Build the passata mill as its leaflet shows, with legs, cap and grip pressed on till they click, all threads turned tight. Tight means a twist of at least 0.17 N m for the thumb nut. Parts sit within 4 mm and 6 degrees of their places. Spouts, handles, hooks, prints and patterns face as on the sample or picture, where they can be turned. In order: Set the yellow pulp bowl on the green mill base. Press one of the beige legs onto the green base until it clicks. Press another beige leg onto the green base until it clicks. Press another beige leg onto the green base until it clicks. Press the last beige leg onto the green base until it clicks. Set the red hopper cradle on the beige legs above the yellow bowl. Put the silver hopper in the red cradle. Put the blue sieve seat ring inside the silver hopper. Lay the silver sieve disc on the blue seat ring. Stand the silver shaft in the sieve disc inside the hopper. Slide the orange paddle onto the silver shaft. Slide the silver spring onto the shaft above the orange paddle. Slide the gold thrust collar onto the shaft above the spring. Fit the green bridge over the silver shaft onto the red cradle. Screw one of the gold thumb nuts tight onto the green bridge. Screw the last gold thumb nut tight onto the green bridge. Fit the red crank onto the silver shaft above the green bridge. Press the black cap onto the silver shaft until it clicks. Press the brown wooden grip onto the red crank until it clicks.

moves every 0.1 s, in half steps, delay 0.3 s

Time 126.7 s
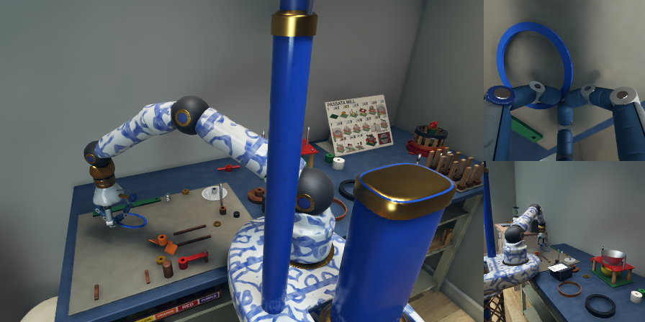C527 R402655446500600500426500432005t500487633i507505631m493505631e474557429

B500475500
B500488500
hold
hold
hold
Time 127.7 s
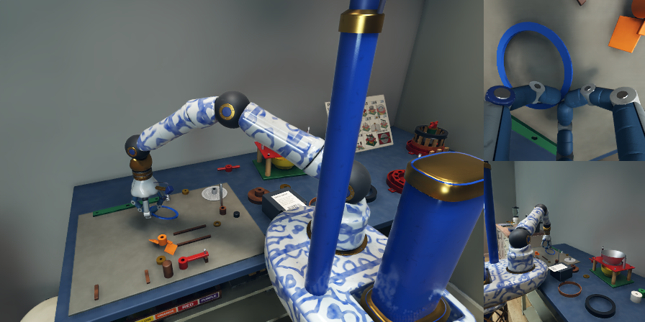C527 R424655455500600500426500432005t500487633i507505631m493505631e496557439

R512486511499504502500
R517484515499504502500
R528478525497506501500
R538470535497508501500
R552464547499512502500
R563460557496514503500
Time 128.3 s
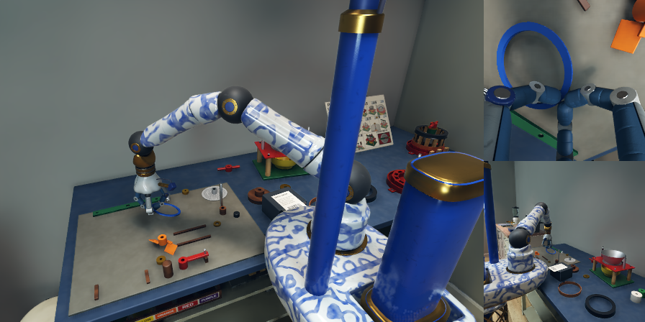C527 R426652458499600500425499434005t500487633i507505631m493505631e498554440

R569456562496514503500
R570456565496514503500
R570458565496516503500
R572460566496516503500
R573462564498516504500
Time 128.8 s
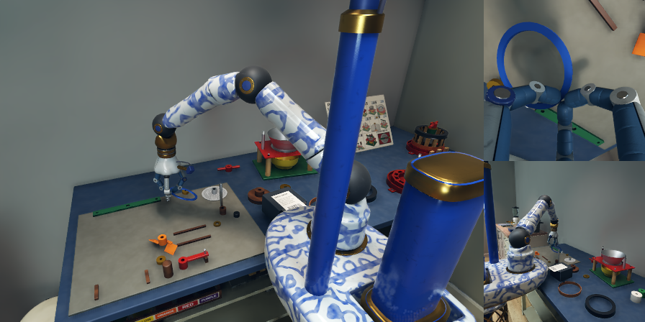C527 R442642471496600498418495443005t500487633i507505631m493505631e511541446

R574462567498516504500
R574462567496514503500
R574462567496514503500
R574464567498516504500
R574466567498516504500
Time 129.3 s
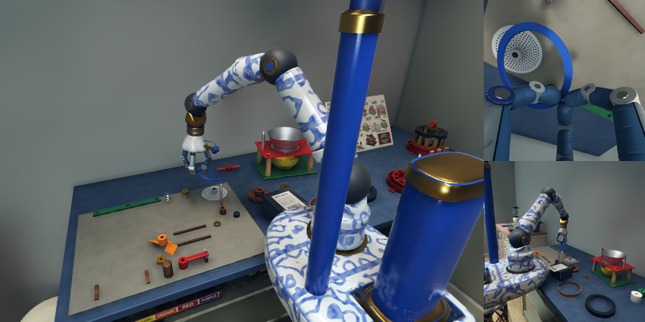C527 R461631489491600496410490457005t500487633i507505631m493505631e527532451

R574466567498514504500
R574466567498516504500
R574466567500516504500
R574470567500516504500
R577470568498516504500
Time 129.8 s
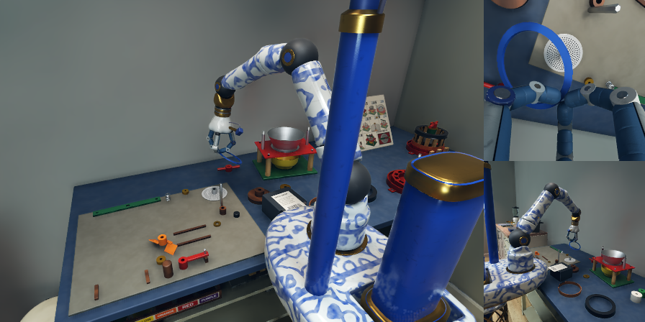C527 R482621508486599495406486470005t500487633i507505631m493505631e540527455

R576472568498514504500
R576474568500514504500
R574476567500516504500
R577478568500516504500
R577480568500516504500
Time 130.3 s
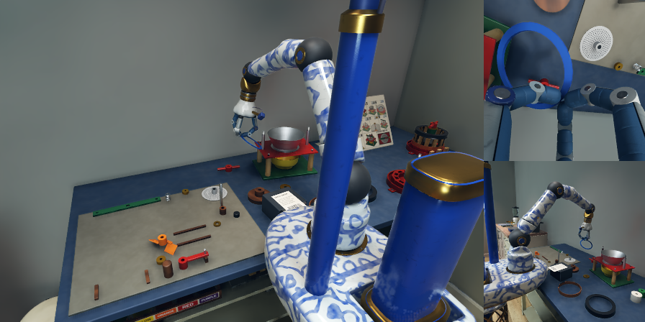C527 R503612527482598497403481485005t500487633i507505631m493505631e550528459

R577484568500516504500
R576490568500514504500
R572498566501514503500
R565508558503514504500
R551516546503512504500
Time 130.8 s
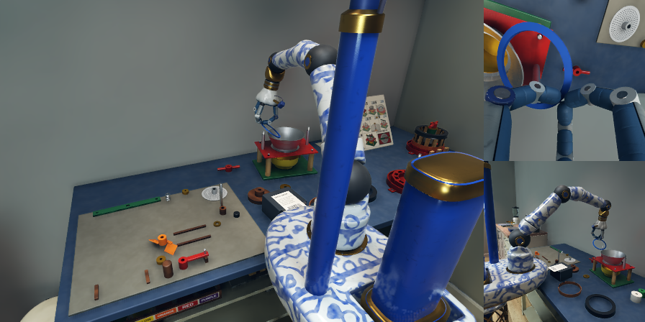C527 R524606546477597499403477500005t500487633i507505631m493505631e558534468

R537522532501508503500
R523522521501506503500
R511518510
R504510505
hold
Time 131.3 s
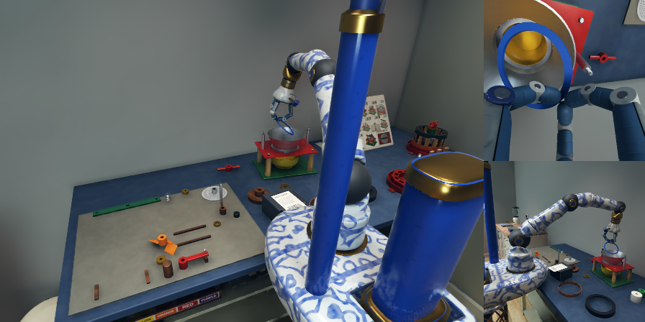C527 R540609560473596502404473511005t500487633i507505631m493505631e565544478

hold
hold
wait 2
R498516499503502495500
R497534501504504488500
R497542501505504485500
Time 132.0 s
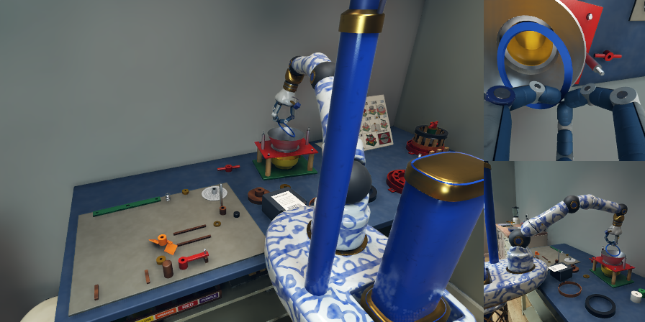C527 R541611562473596503405473512005t500487633i507505631m493505631e566546479

R499546502507502486500
R502542501505502491500e480500499
R503538499
R503534499501500498500
R503528499501500498500
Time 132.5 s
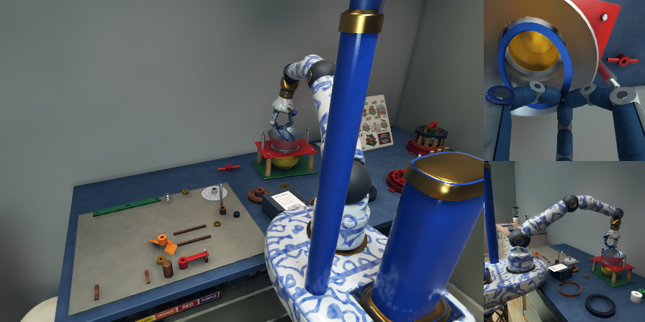C527 R541621562482598507403481513005t500487633i507505631m493505631e562545478

R501520498
R500516500
hold
hold
hold
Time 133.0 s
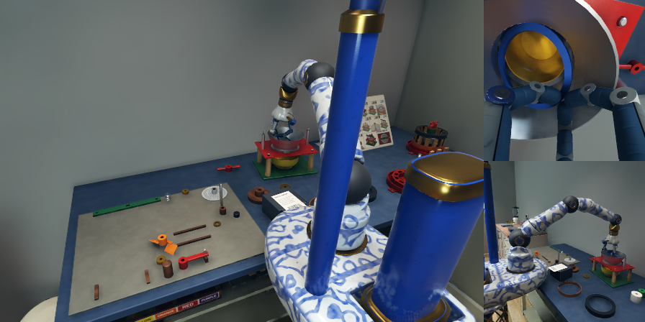C527 R542629562484598508402483514005t500487633i507505631m493505631e561546479

hold
Ri498498499
Rt500502498i500499500m500499500
Rt500499499i504502501m496502501
Rt500497500i507504502m493503502
Rt500496500i508504502m492504502
Rt500497500m495502501
Ri502501500
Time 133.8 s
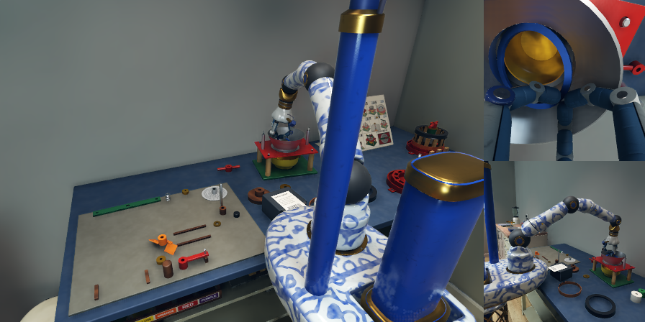C527 R542630562484598508402483514006t500486633i508505631m492505631e561546479

hold
R500498500
R500486500
R500472500
R501458498
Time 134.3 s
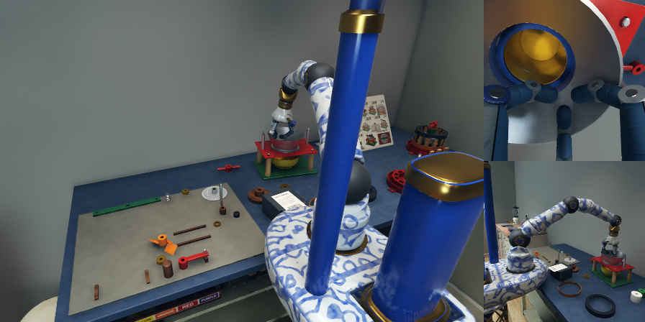C527 R542630562484598508402483514018t500483633i515509632m485508633e561546479

R501450498
R500456500
R500472500
R500486500
hold
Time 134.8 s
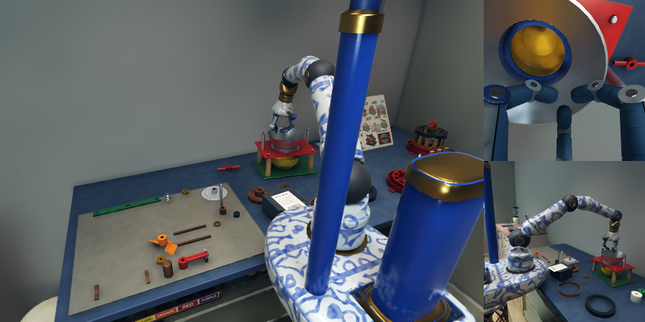C527 R542622562484598509402483514018t500483632i515509632m485508633e561544477

hold
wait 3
Rt500492506i507504506m493504506
Rt500477513i524514515m476514515
Rt500452516i541523516m459524516
Rt500445509i548528509m452528509
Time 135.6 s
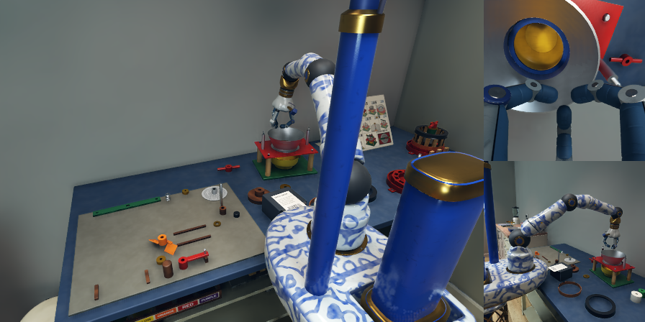C527 R542618562484598508402483514018t500483633i515509632m485508633e561543477

Rt500458501i534519501m466520501
Rt500478497i521512497m479512497
Rt500492498m492505497
hold
R498496499t500505499i498499499m501499499
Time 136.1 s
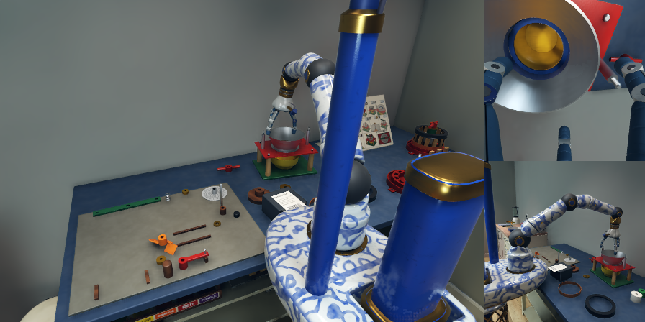C527 R542618562484598508402483514136t500423648i565538649m435538649e561543477

R496482498t500512500i492496500m507496500
R490468493499500497500t500514500i490494500m510494500
R471464474t500510500i491495500m510495500
R448468456497500496500t500507500i491495500m509495500
R434484444497500496500i491495500m509495500
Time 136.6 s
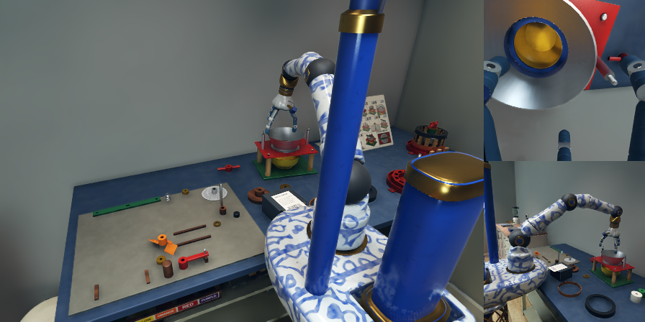C527 R542615562485598508402484514135t500426647i566538647m434538647e561543477

R427504441497498496500t500504500i491495500m509495500
R426518438496498495500t500505500i491495500m509495500
R427524436496500495500t500507500i491495500m509495500
R426530438498500495500t500507500i491495500m509494500
R430534440498500495500t500508500i491494500m509494500
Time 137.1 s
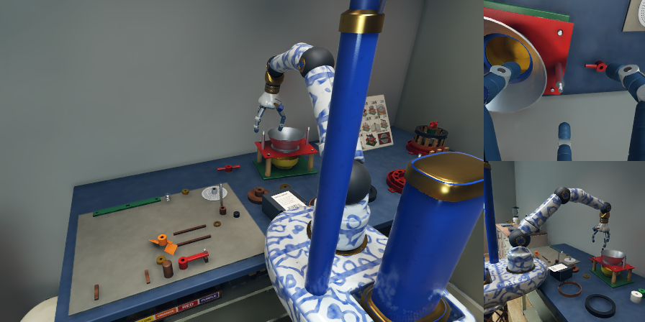C527 R525612548488599506402487513107t500437647i552530647m448530647e554534468

R431536441497500496500t500508500i490494500m510494500
R431540442497500496500t500508500i490494500m510494500
R431542442497500496500t500508500i489494500m511494500
R431544442496498496500t500509500i489494500m511494500
R434546444t500512500i489494500m511494500
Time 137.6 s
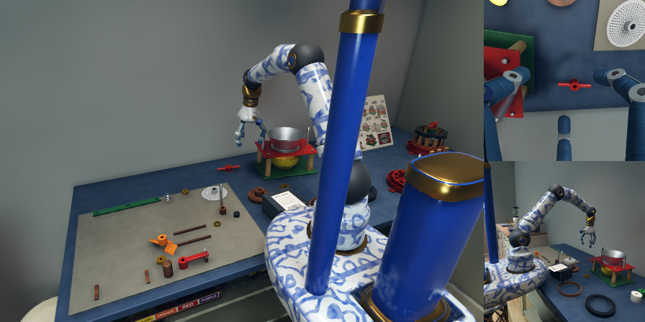C527 R508620533492600505401492514082t500447647i541523647m460523647e545530460

R436550445497500496500t500512499i494497499m506497499
R436552445497500496500t500513499i495497499m505497499
R437556448497500496500t500503500
R445558454497500496500t500502499i493496498m507496498
R455554461497500496500t500501500i499499500m501500500
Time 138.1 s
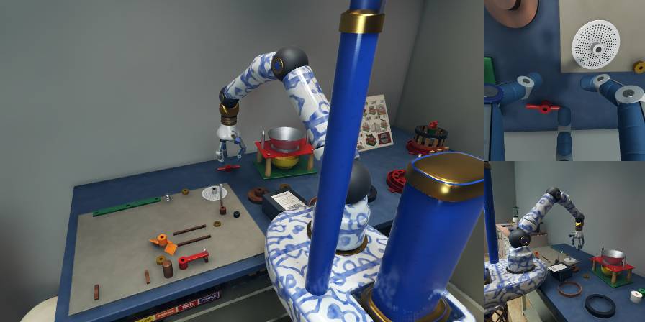C527 R487634515497600502401497513048t500464647i526515647m475515647e534532457

R469542473t500504500
R483530485
R494516495t500504501
Rt500501500i498499500m502498500
R500498500t500504499i493496498m507496498
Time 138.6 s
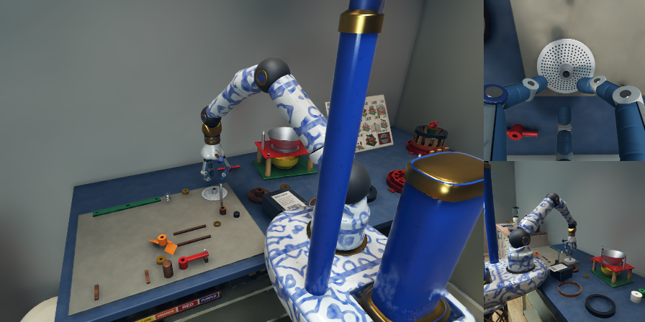C527 R475648505500600500401500513039t500469646i523513646m478513646e523539457

Rt500501500i501500500m499500500
Rt500501500
hold
R503508499501500498500
R505524496
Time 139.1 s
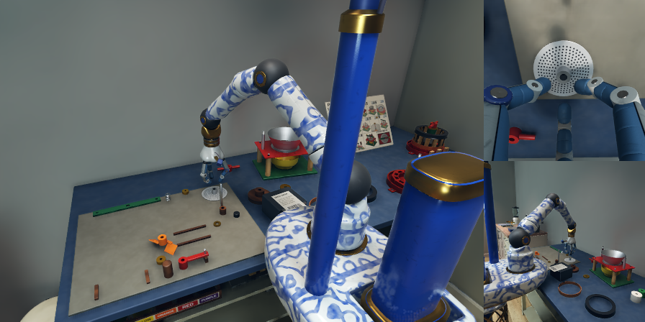C527 R474650504500600500401500513033t500473646i520511646m480512646e522540457

R503536495501500498500
R503544499
R502542501
R500530500
R500516500
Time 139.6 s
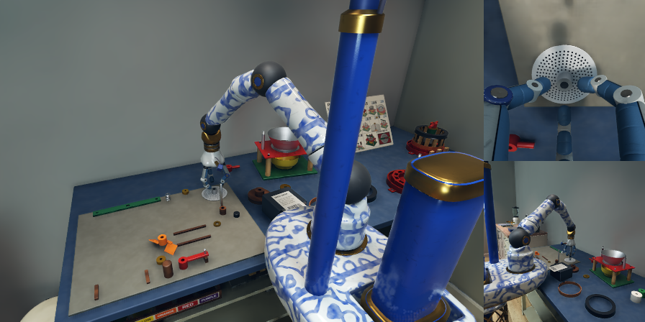C527 R475655504501600500401501513038t500473646i523513646m477513646e520542458

R500506500
hold
hold
hold
Rt500505500i496498500m504498500
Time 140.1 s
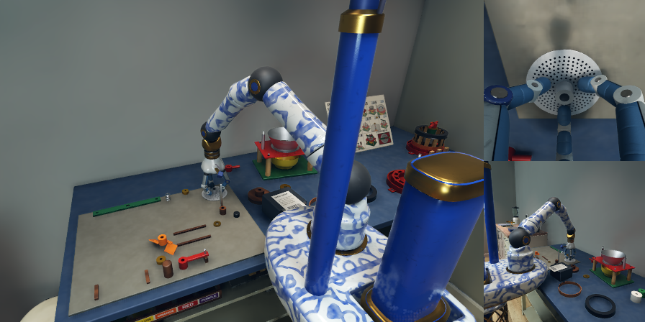C527 R475661504501600501401501513038t500473646i524513646m477513646e518546460

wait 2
Rt500505500i496498500m504498500
Rt500504500i496498500m504498500
Rt500504500
Rt500505500i496498500m504498500
Ri496498500m504498500
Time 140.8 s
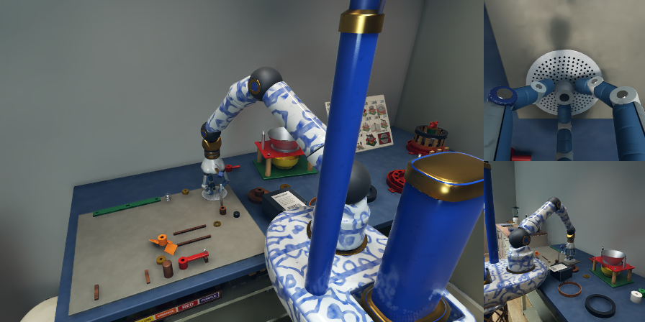C527 R475661504501600501401501513029t500478646i520511646m480511646e519546460

Rt500505500i496498500m504498500
Rt500505498i493496497m506496497
Rt500518490i478487485m522487485
Rt500528481i466480471m534480471
Rt500531477i463478466m537478466
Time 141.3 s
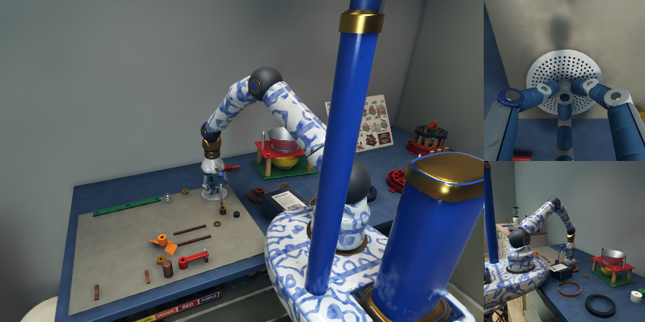C527 R475661504501600501401501513019t500484647i515509647m485509647e519546460

Ri465478467m535478467
R502488501t500530479m534477468
R502468501
R507446504
R520428514
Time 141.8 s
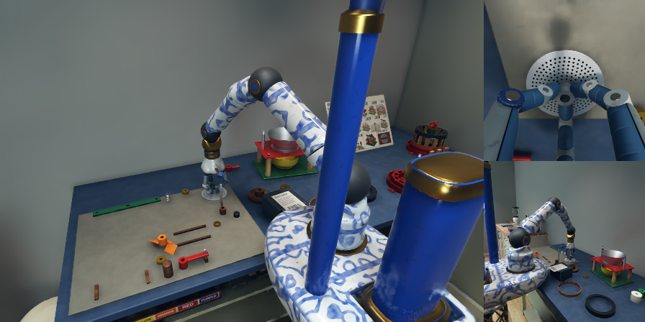C527 R475661504501600500401501513014t500486645i513509645m487510645e518546460

R536420527
R551420537e539462490
R559424543
R563428548
R567432550
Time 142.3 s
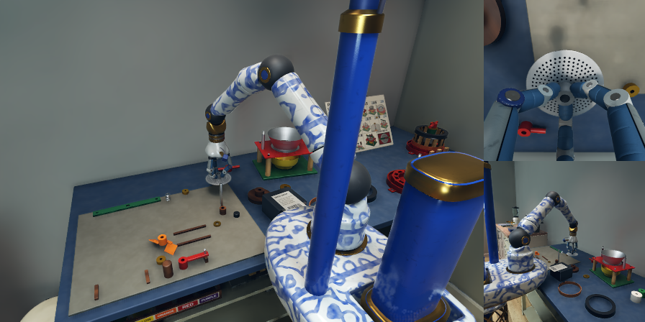C527 R481644508501600501401501513014t500486645i513509645m487509645e525538457

R570436551
R572440552
R571442554
R573446555
R577450557
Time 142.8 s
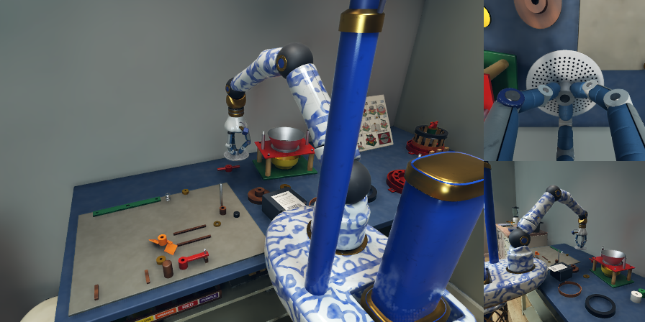C527 R499625522501600501401501513014t500486645i513509645m487509645e537530457

R577456557
R578460558
R580468559
R584476560500500500500
R585490563
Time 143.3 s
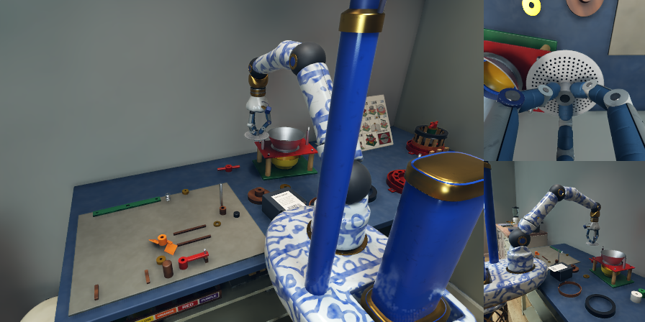C527 R520611537501600500401501513014t500486645i513509645m487509645e546530462

R583508562i466477467m533476468
R575530556
R562550545
R545554532
R523544516
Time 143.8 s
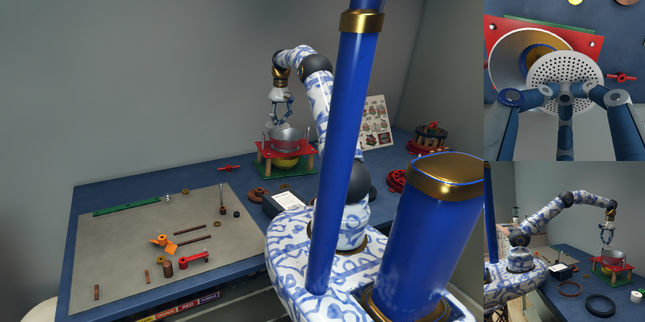C527 R543608554500600500401501513014t500486645i513509645m487509645e555539473

R510528507i467477468
hold
hold
hold
hold
